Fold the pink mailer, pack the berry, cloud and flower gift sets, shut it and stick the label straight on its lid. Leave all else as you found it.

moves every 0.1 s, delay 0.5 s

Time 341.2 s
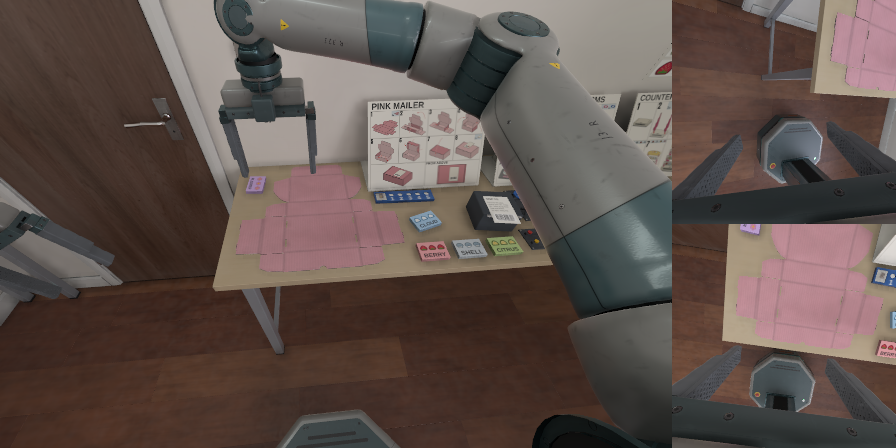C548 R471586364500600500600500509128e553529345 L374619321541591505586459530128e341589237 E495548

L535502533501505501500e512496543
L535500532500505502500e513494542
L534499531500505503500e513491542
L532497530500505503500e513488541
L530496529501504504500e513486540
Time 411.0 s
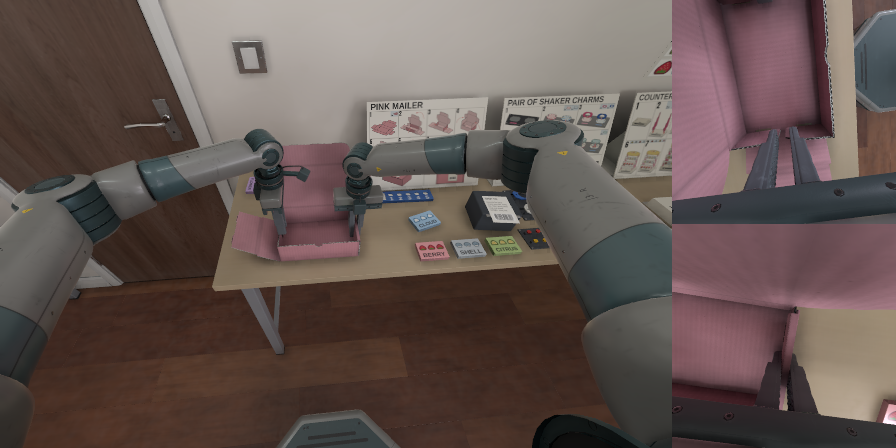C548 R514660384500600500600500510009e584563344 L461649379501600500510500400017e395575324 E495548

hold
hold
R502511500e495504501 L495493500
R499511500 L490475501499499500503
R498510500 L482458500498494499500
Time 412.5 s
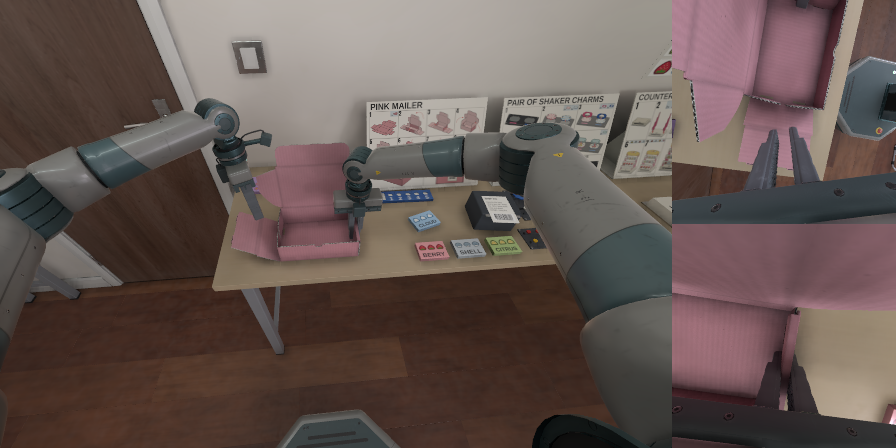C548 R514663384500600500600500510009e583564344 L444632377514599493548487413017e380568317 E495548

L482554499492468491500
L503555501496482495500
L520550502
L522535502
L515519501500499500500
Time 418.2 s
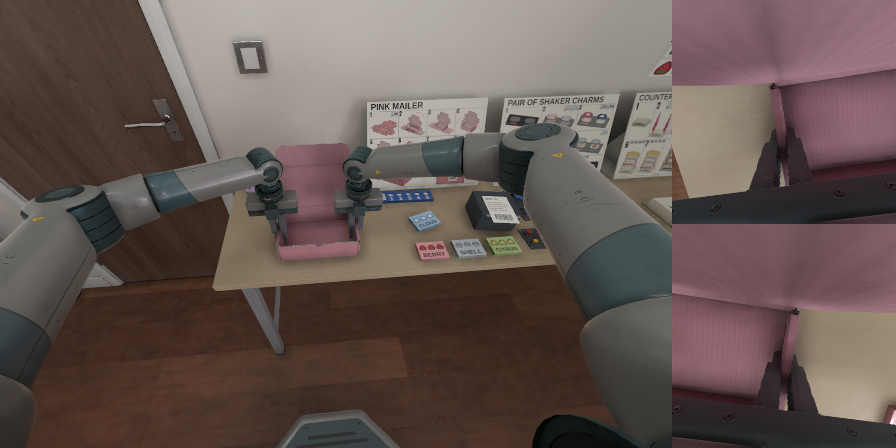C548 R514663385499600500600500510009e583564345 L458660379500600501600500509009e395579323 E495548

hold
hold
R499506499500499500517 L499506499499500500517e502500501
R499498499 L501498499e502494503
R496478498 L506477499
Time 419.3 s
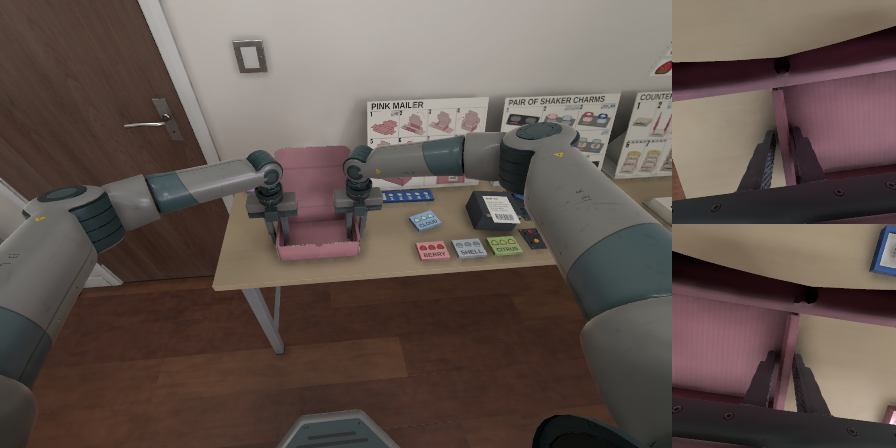C548 R514662384500600500599500510026e583563343 L458662378500600500600500509026e396578322 E495548

R490510499 L510510501
R496515499 L504515499
R498514498 L502514498
R500513498 L501512498
R500510498 L500510498
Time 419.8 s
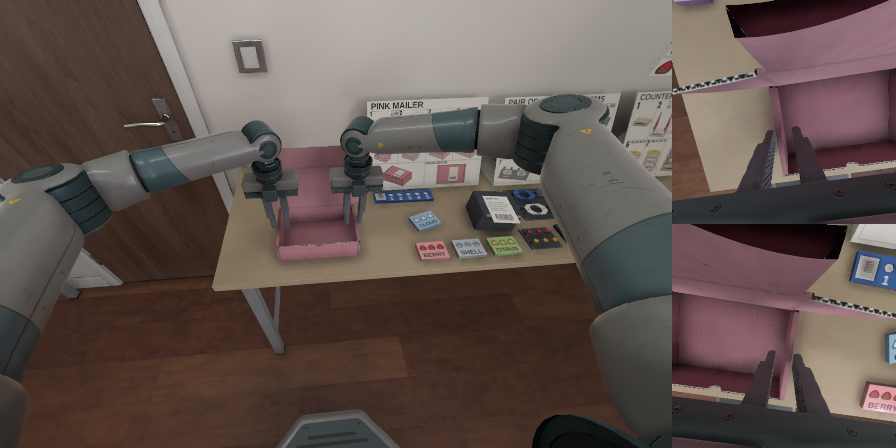C548 R512643383499600501600500510026e584553344 L461644378500600500600500509026e395570324 E495548

R500500498 L500500498
R501487498e501491500 L499487498e498491501
R505468499 L495468498e492480500
R509453499 L491452497
R508457498 L492457496
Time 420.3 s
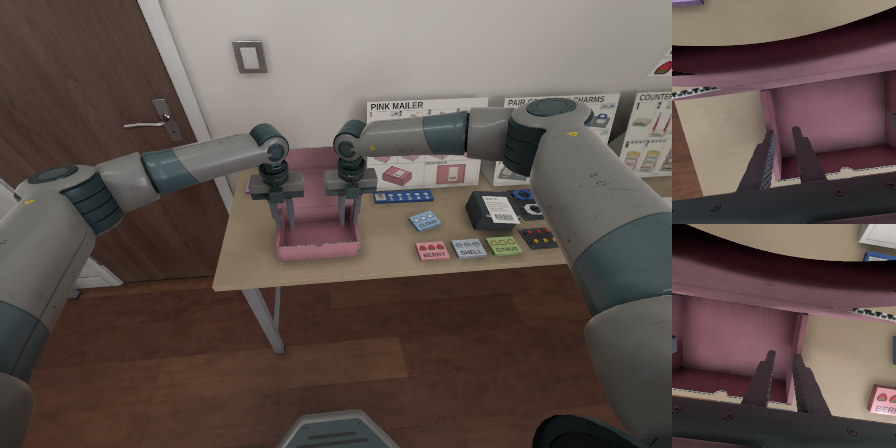C548 R509646384500600501600500510027e581555345 L464646380500600501600500509027e398571326 E495548

L496473496
hold
R501498500
hold
hold
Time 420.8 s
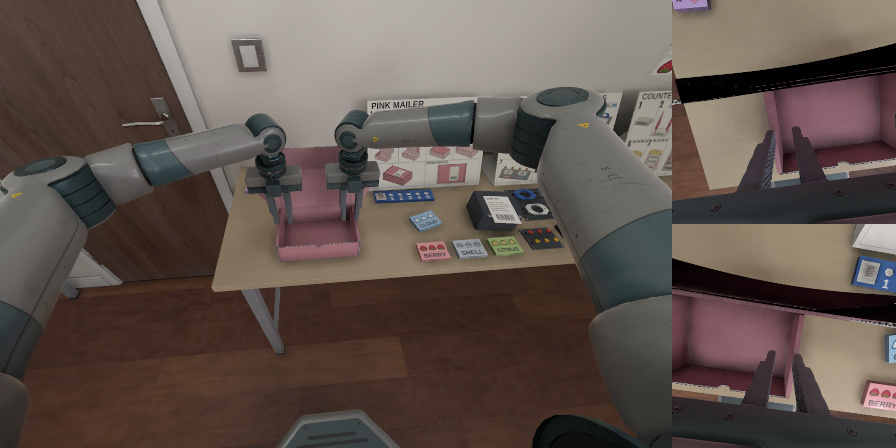C549 R510639382500600500600500510026e584549343 L462639378500600500600500509026e396566324 E495548

L500499498
hold
R501499498 L499500498
R501499498 L499499498
L499499498
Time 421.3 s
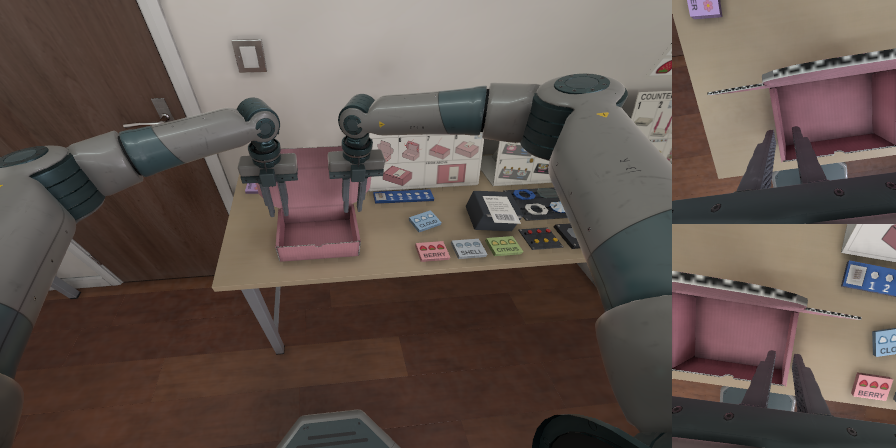C548 R512633383500600500600500510026e585546343 L461632378500600500600500509026e395563324 E495548

R501499498
hold
hold
R522500493 L477498494505500501512
R545501488500500500507 L455496489509501501524
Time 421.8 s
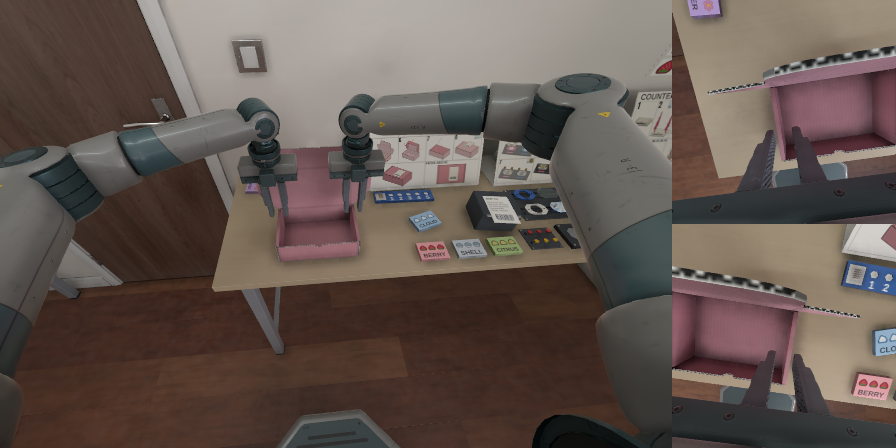C548 R512632383500600500600500510026e586546343 L461632378500600500600500509026e394563324 E495548

R563502483 L436495484513502501500
R569502481500500500537 L430493482514502501512e434498455
R571503480 L428493482514502501500e434496449
R572503481500500500540e559500470 L431494483513502502500e441495449
R572504481499500500537e556499467 L450496488510502502500
R572504481499500500515 L472497492
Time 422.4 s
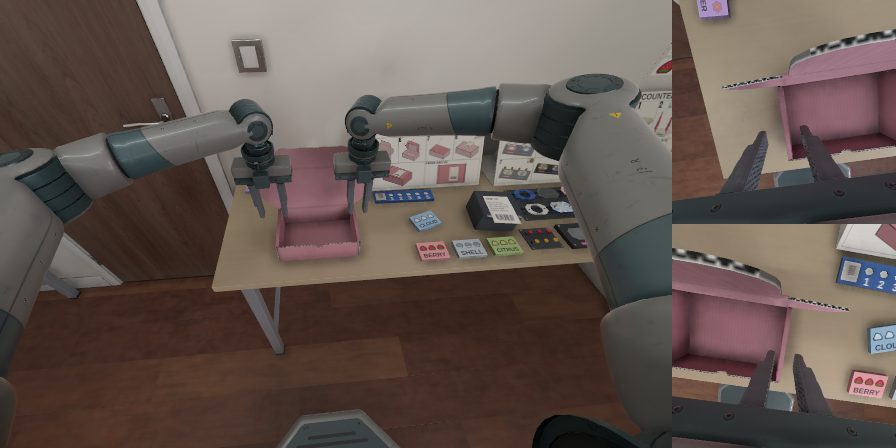C548 R517633381500600500600500510033e591545341 L455632376500600504600500509050e388563321 E495548

R572507481
R569513483
R554529486500501499500
R536543489
R519538493
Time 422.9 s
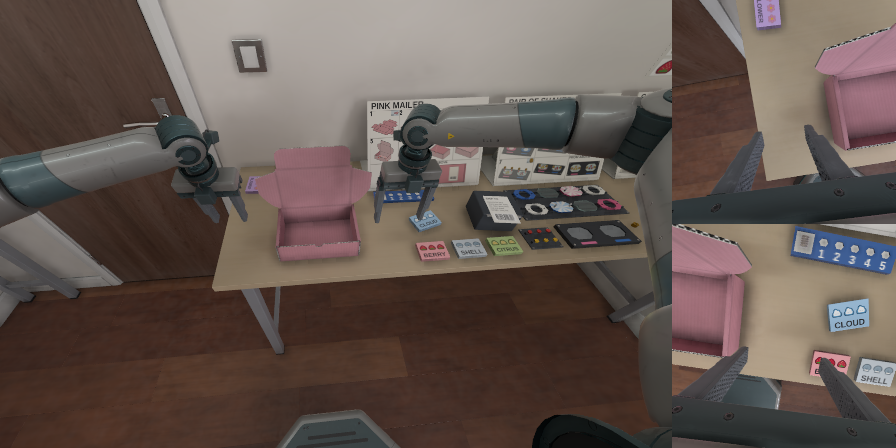C548 R545634375499600501600501510107e616545330 L429630371498597523600500506062e363561302 E495548

hold
hold
R501502498
hold
hold
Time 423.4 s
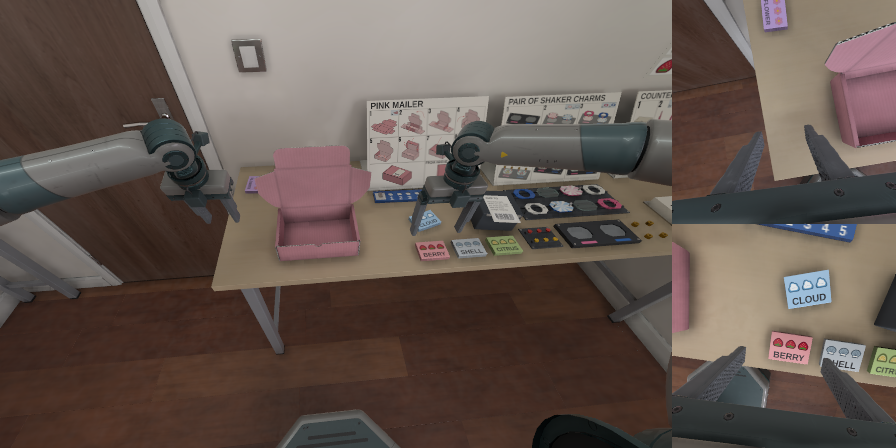C548 R569641369499600500600501509115e633549317 L426629370498597525600501505062e361561300 E495548

hold
hold
R499499500 L500499500
hold
R499499500 L500499500
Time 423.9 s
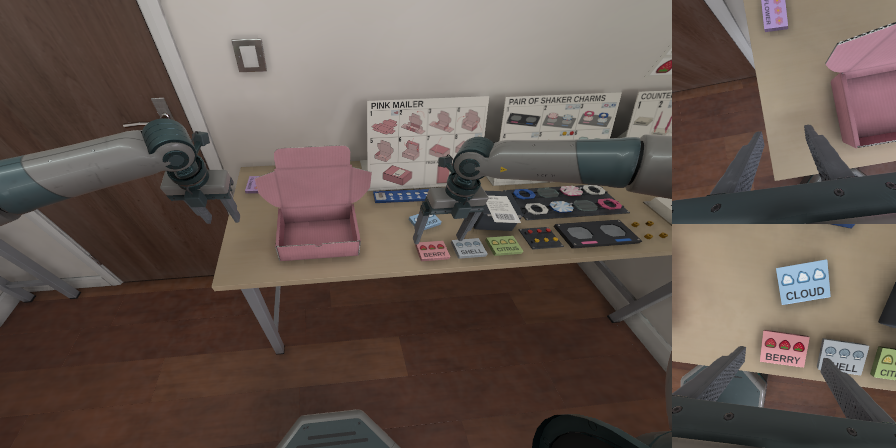C548 R572647368500600500600500509115e634552317 L426629370498597525600501505062e361561300 E495548

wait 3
R500517499500500500484e494507505
R500534498e492514507
R500540497
R500535497 L500501499
R500523499
R500515499
hold
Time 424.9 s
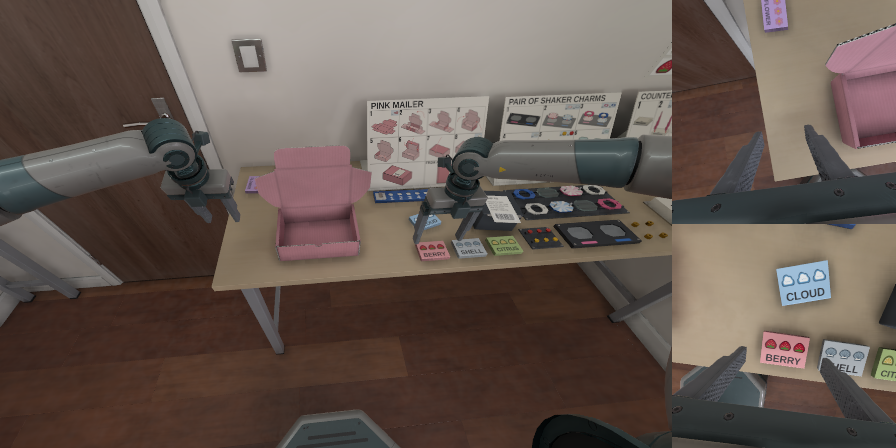C548 R571649368500600500600500509099e634553317 L426630370498597525600501505062e361561300 E495548

hold
hold
hold
R500499499500500500474
hold
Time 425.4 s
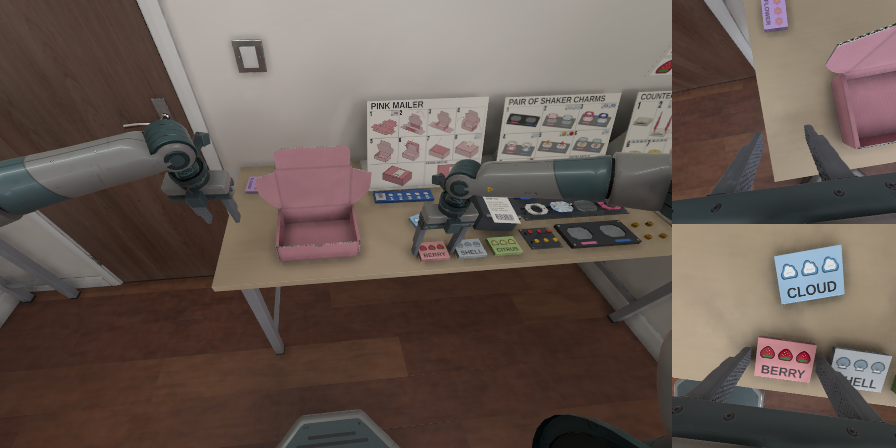C548 R571662368500600500600500509099e631558319 L426630370498597525600501505062e361561300 E495548

hold
hold
hold
hold
R500477499
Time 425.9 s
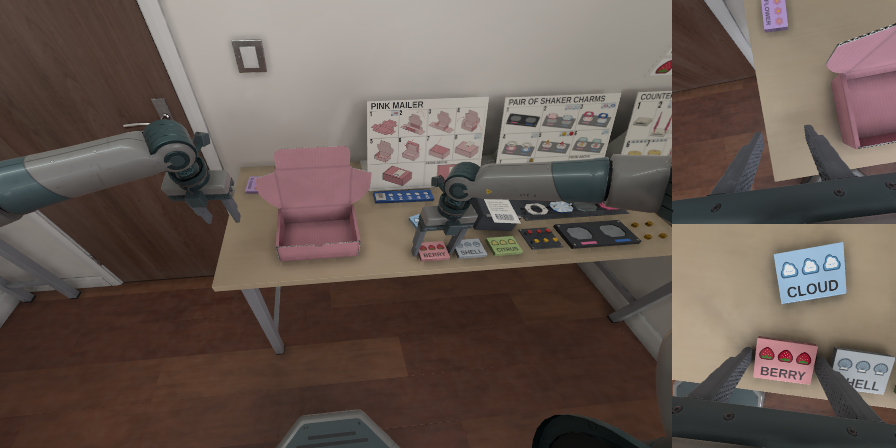C548 R571663368500600500600500509084e631559319 L426630370498597525600501505062e361561300 E495548

R499454499
R497436500
R491432500e501468500 Le501501501
R475442505e488472511
R458456509e472479524
R443474513e460488533
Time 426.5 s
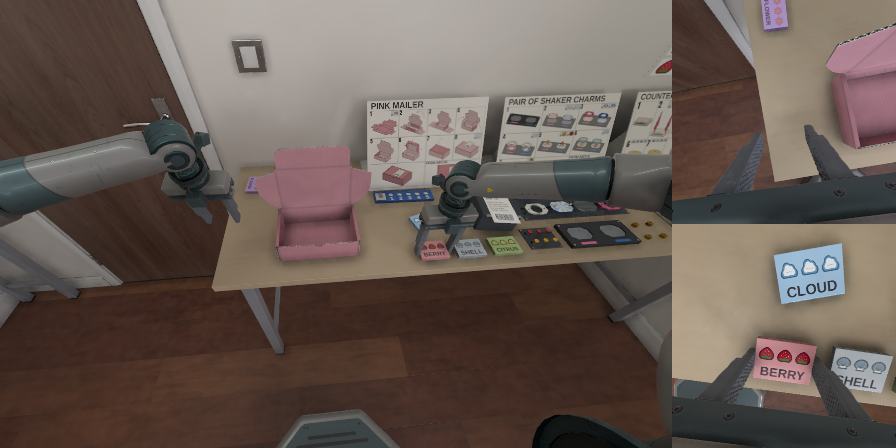C548 R571660368500600500600500509083e632558318 L426630370498597524600501505062e361561300 E495548

R435486515e450493538
R431494515
R430498515
R430499515
R430499515
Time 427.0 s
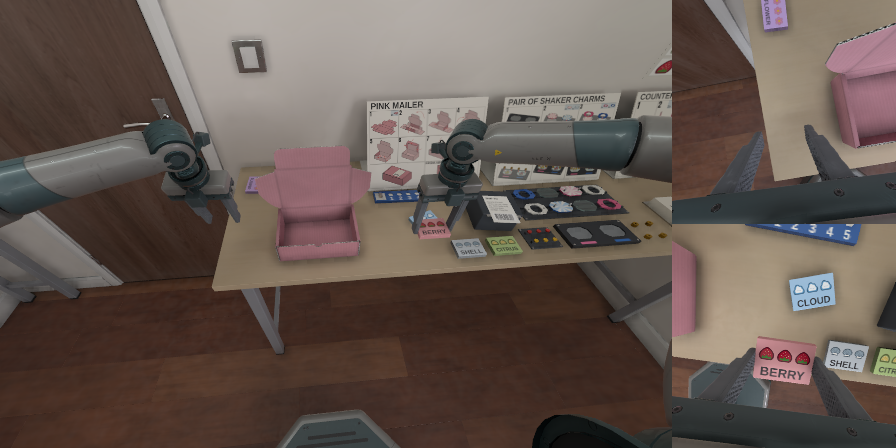C548 R563637370500600500600500509083e631547320 L426630371498597525600501505062e361561300 E495548

R429498515
R429499515
R429500516e433506521
R431502516e431507518
R437513514e435512514
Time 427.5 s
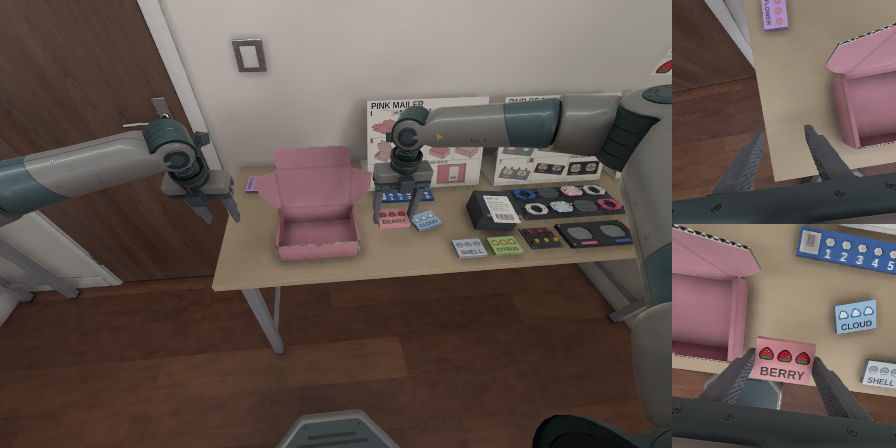C548 R536635376501600499600500509083e610546334 L426630370498597525600501505062e361561300 E495548

R446528512
R463546508
R480557504
R493555501
R499546500
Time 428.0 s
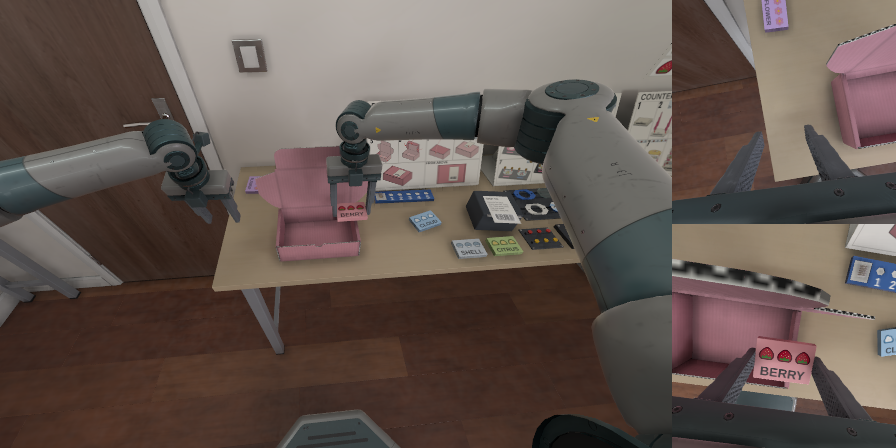C548 R508636383500600499600500509083e584548344 L426630370498597525600501505062e362561300 E495548

R501533499
R501522498
R501512499
R501505499
hold
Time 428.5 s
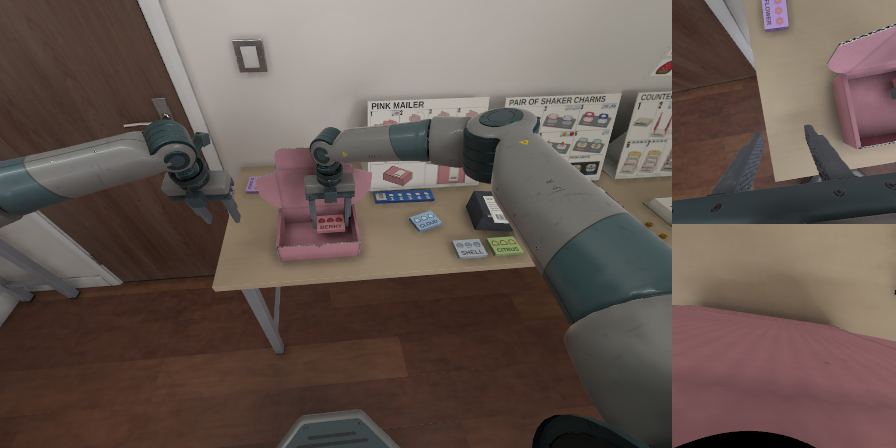C548 R496654386500600499600500509083e567559346 L426630370498597525600501505062e362561300 E495548

hold
hold
hold
hold
R502499499
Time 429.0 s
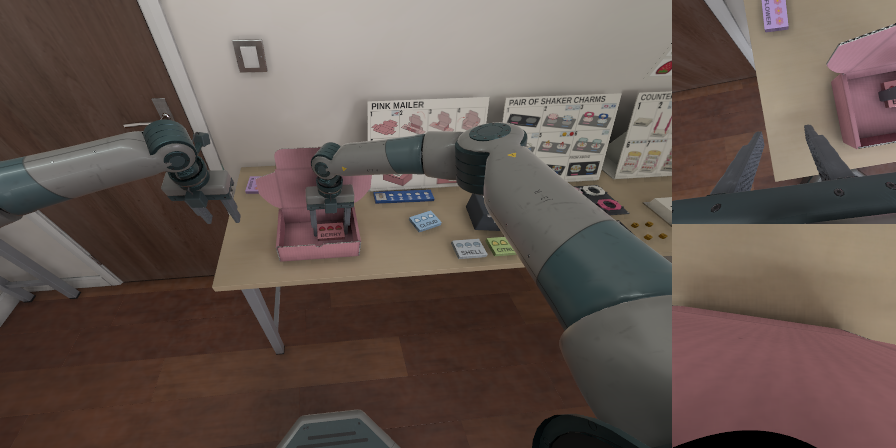C548 R496662386500600500600500509083e566565345 L426630370498597525600501505062e362561300 E495548

hold
hold
R502499499
hold
hold
hold
R501499499500500500510
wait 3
R501490498
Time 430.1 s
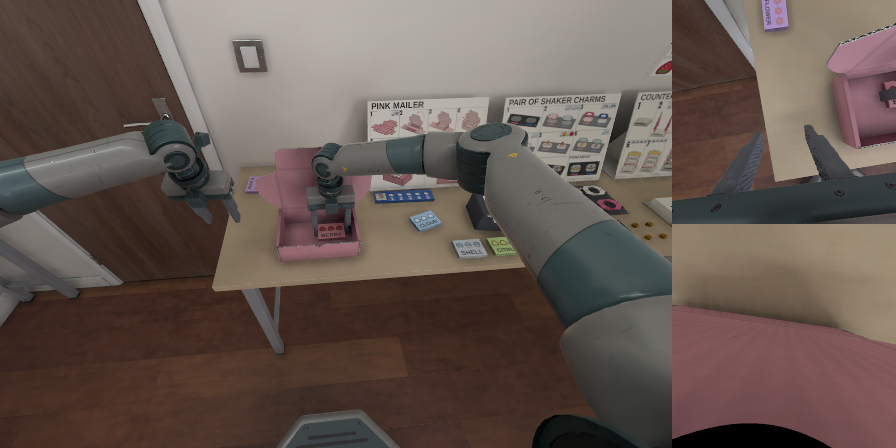C548 R496662386500600500600500509083e566565345 L426630370498597525600501505062e362561300 E495548

R501475498
R501460499
R502451499
R507450500
R514452501
R525460503500507500500
